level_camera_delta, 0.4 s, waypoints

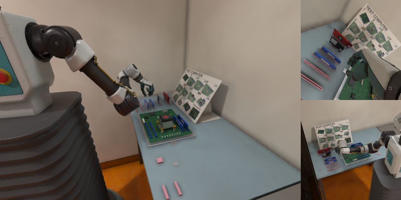R -42 371 936, 1 100 0, 93 -1 38, 17, tips 15 31 124, 24 63 125, 7 63 125, -10 40 66, -21 39 60. Base. Camera 510, -2 41 91, 100 6 0

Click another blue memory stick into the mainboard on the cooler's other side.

R484568580503515493501t500500500i500500500m500500500r500500500l501500500
